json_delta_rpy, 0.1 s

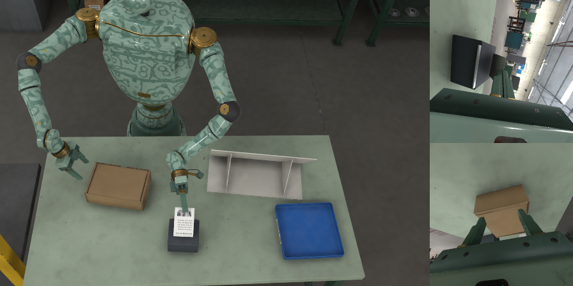R 554 -152 133, -1 47 -88, -100 -3 0, 70. L 645 293 134, 90 35 -26, 26 5 97, 0. Base. Camera 1418 434 1699, -58 -4 -81, -17 98 7

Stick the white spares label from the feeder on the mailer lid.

{"left": {"position": {"x": 2.9, "y": 0.3, "z": 12.3}}}
